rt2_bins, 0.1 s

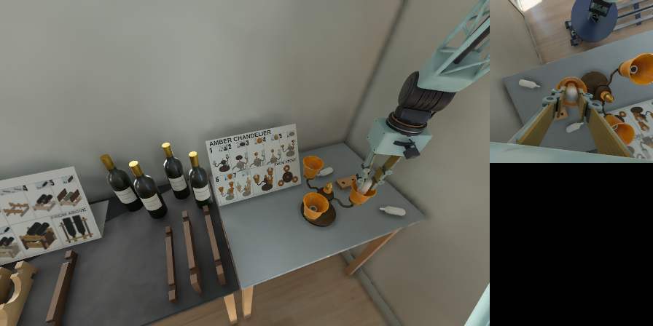R 643 -54 226, 0 0 -100, -17 99 0, 31. Base. Camera 59 234 780, 69 20 -69, 28 -96 0

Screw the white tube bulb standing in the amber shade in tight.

0 128 128 128 128 128 128 196 128 128 128
